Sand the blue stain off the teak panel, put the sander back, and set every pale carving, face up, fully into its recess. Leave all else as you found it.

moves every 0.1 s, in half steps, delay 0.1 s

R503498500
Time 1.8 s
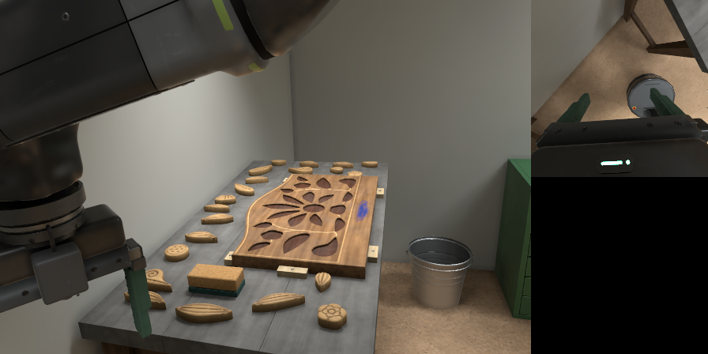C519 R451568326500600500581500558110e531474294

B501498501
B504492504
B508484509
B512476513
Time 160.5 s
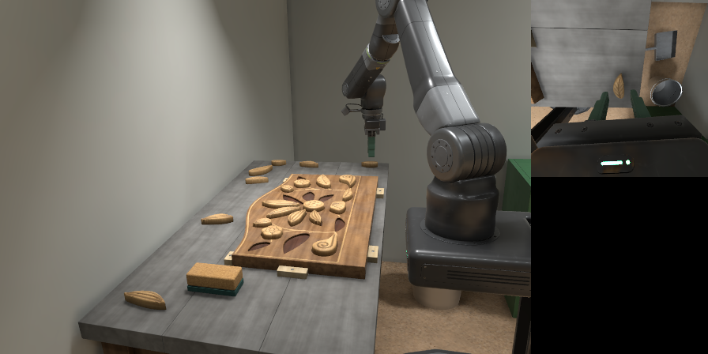C519 R584606600500600500519500598039e585483532

R498530496500502500500
R500536494
R501532496
R500520500500500500474
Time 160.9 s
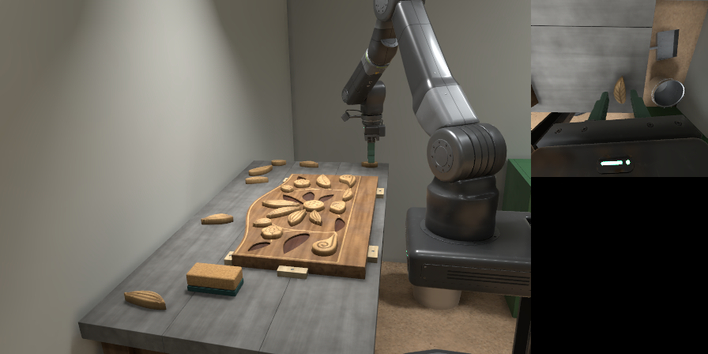C519 R584612599500600500520500598039e584486535

R500510500
hold
R500498497
hold
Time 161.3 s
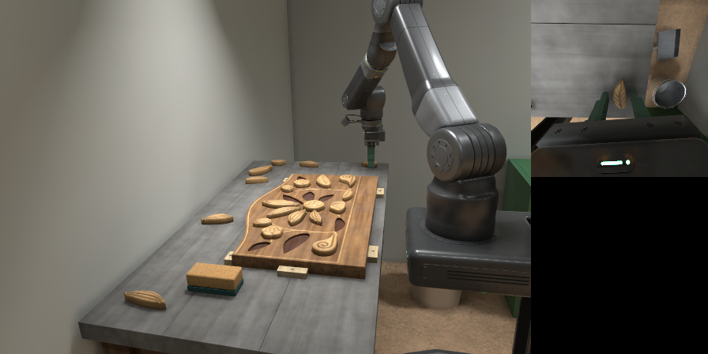C519 R584615599500600500520500598033e584488537

hold
R501496499
R501488499
R501478499
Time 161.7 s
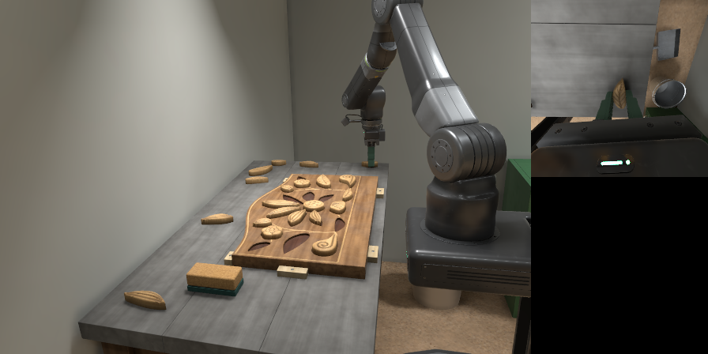C519 R584614599500600500520500598022e584487536

R500466497
R494456495500502500500
R481454488500508500500
R465458476500514500500
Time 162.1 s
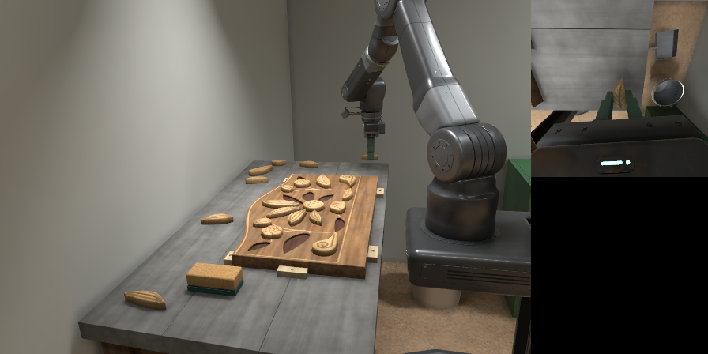C519 R583607599500600500521500598022e585484533

R439470461500524500500
R417482446500534500500
R401492434500540500500
R390496427500544500500
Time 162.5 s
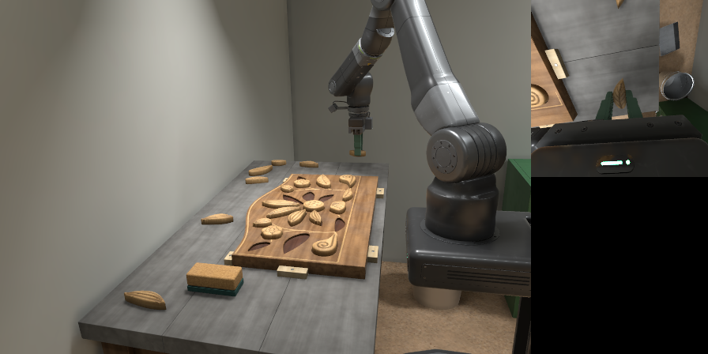C519 R569601590500600500541499591022e580479524

R386498426499546501500
R387500428499546501500
R387500428499546501500
R389500429499546501500
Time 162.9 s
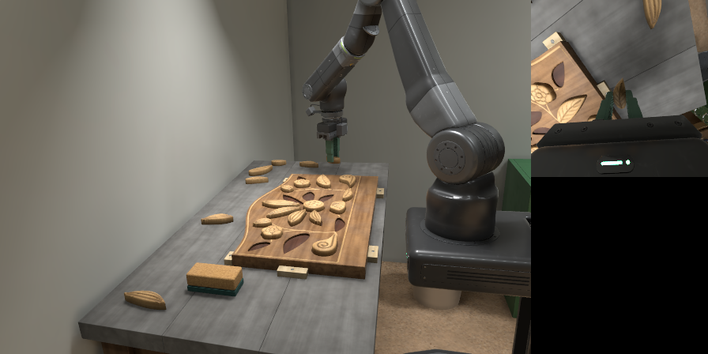C519 R545601574501600500569499573022e570477514

R398502434499542501500
R412506442501536501500
R436508458501526501500
R460510472499518501500
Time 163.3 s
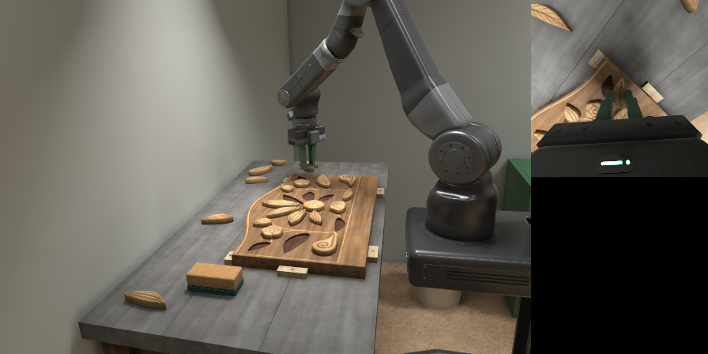C519 R524602561501600501587499550022e560477507

R482510487
R494506495
R500502497
R501500499
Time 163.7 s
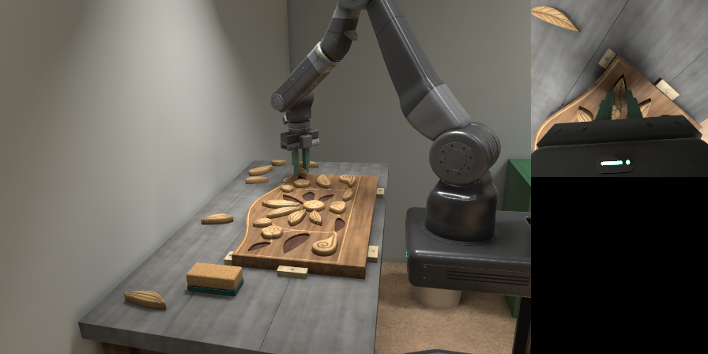C519 R520604559500600500589500545022e557478506

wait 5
R503498500
hold
hold
hold
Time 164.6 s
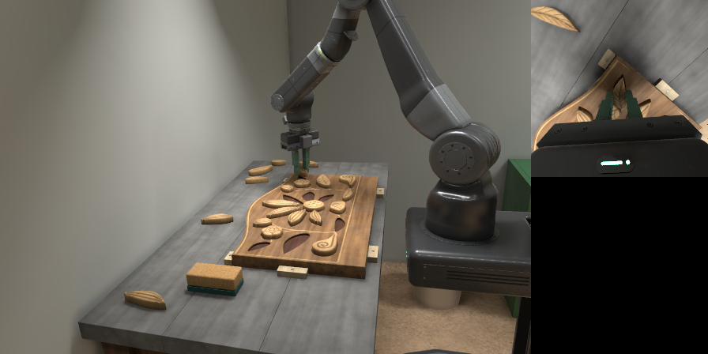C519 R520604559500600500589500545022e557478506

R503502497
R503506497501502501500
R501510499
R501512499
R501516499
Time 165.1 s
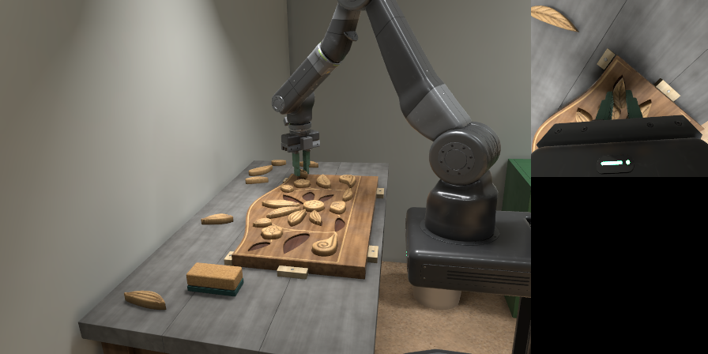C519 R521606559500600500590500544022e556479507

R501514499
R500512497
R500508497
hold
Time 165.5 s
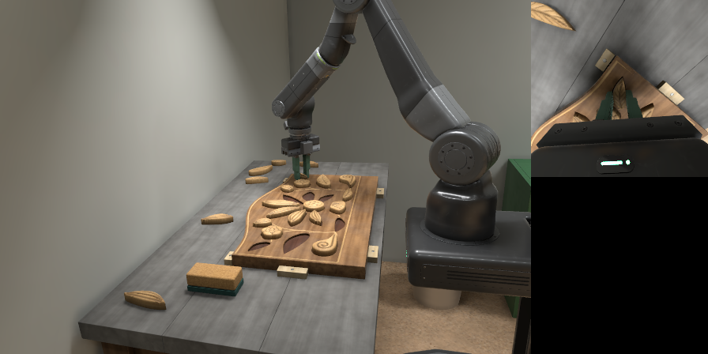C519 R521609559500600500590500544022e554480508

R501502499
hold
hold
R501498499
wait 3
R501498499500500500510
R501498499500500500506
hold
hold
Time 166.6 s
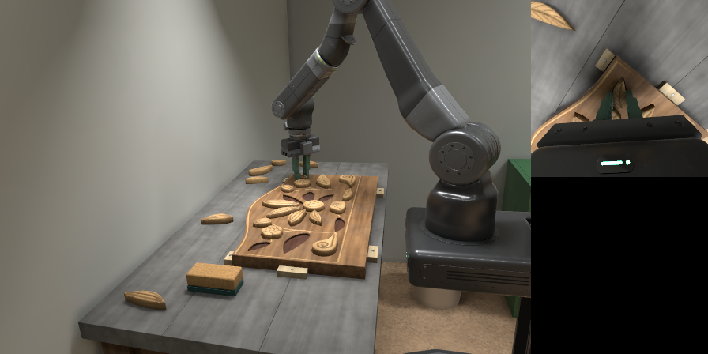C519 R520609559500600500590500544022e554480508

hold
hold
hold
R501494499
R503486500
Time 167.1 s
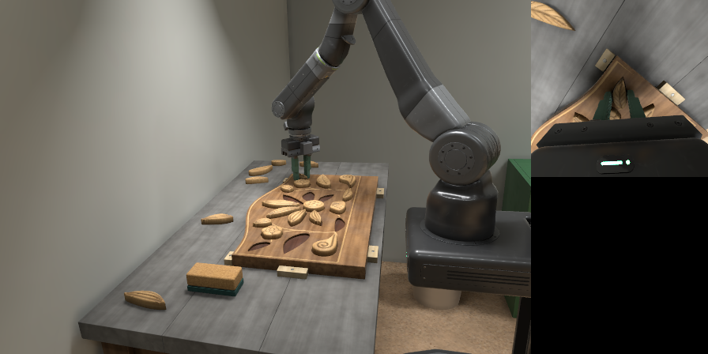C519 R520609559500600500590500544028e554480508

R503476506500498500500
R507472520500492500513
R512474546500484500500
R518480576500474500500
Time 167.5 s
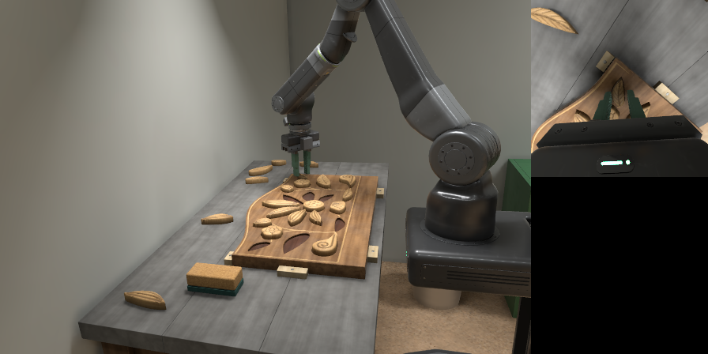C519 R521605561500600500588500547028e556479508

R523490602500466500500
R529496620501460499500
R530498630501458499500
R529498626500458500500
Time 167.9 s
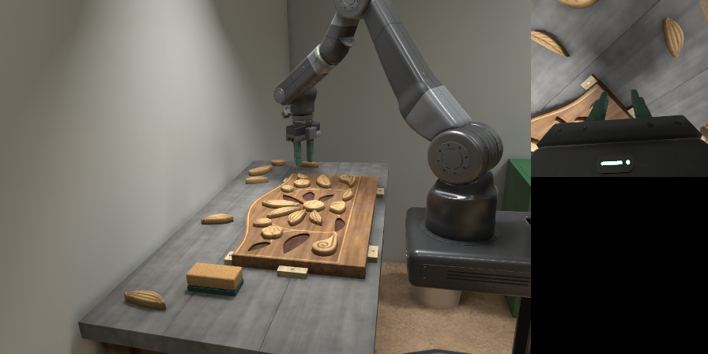C519 R525603582500600500575500566041e558484519

R527502616501460501500
R523506597501466501500
R516508569503476500500
R509508541503486500500
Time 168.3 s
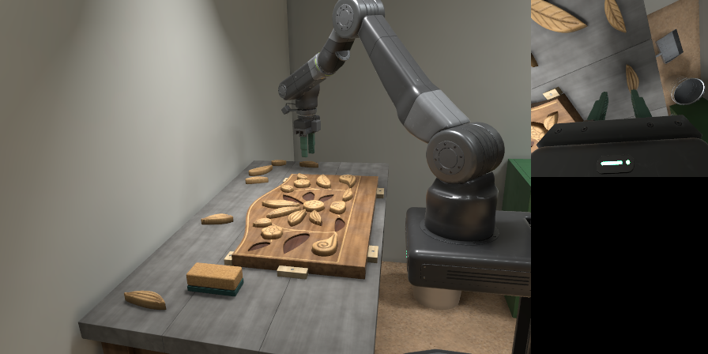C519 R531603607500600499553501585041e559495534

R504506517
R503504503500498500500
R501502499
hold
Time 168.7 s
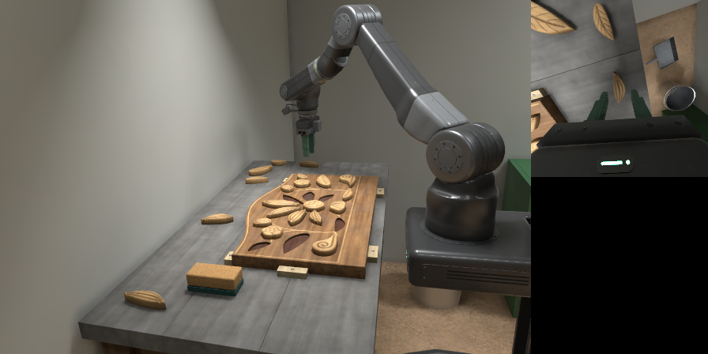C519 R532605613500600500547500588041e559499538

hold
R503506497
R503516497
R503528497
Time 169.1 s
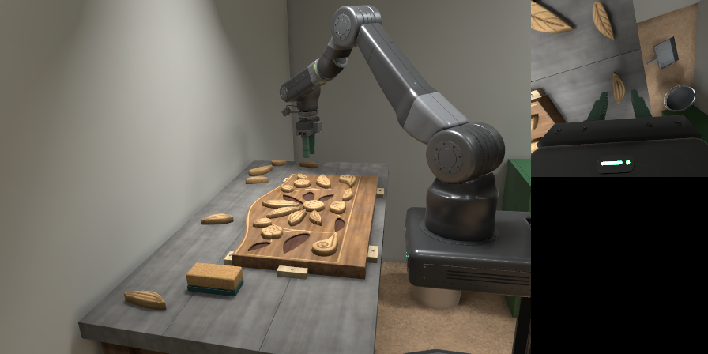C519 R532607613500600500547500588041e559499538

R503534497
R503532497
R503524497500502500474
R500510497
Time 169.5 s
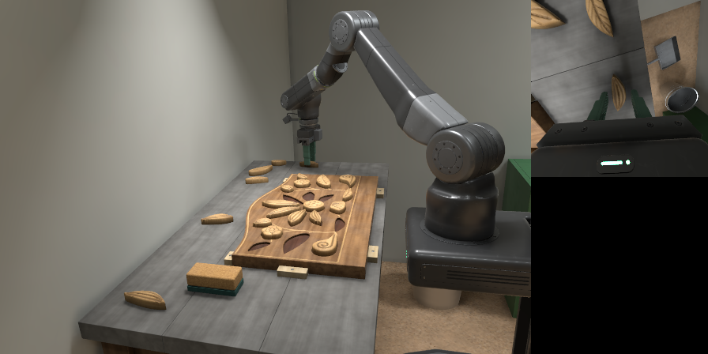C519 R532614613500600500547500588041e558502540

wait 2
R501498499
hold
R501496499
R501488499
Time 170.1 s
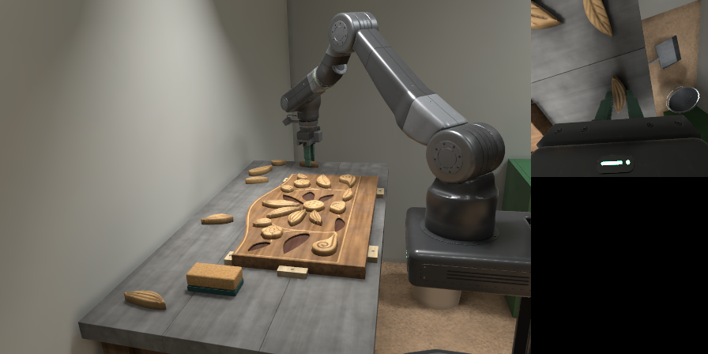C519 R532615613500600500548500588024e557503541

R501478499
R501466496
R501456493501498501500
R502454480500492500500
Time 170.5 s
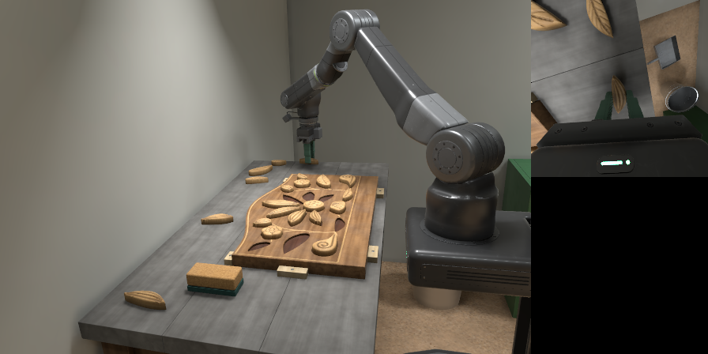C519 R532611613500600500548500588024e558501539

R501456463500486500500
R500468435500474500500
R500480408500464500500
R502490388500456500500
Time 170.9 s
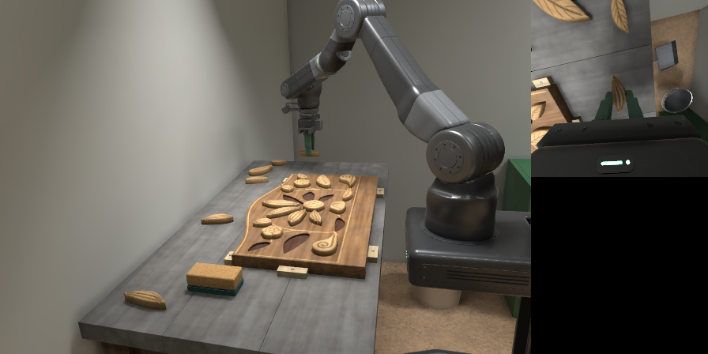C519 R532602605500600500537500593024e560493532

R501494380500452500500
R501498377500450500500
R502500375499450499500
R502498375499450499500
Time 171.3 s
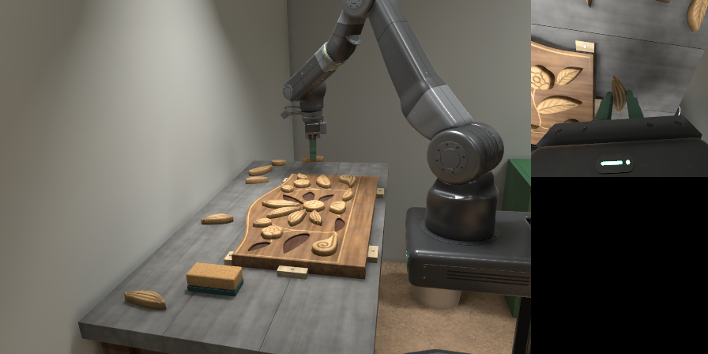C519 R532601580500600501503499600024e562481517

R501498377500450500500
R502498375500450500500
R502498375499452499500
R501498377499452499500
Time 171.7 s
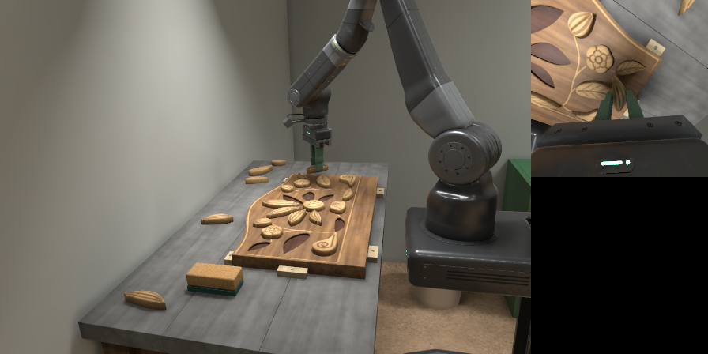C519 R533601554500600501466499594024e565473501

R500500378499452501500
R501502385499454501500
R502506399497460500500
R501510428499470499500
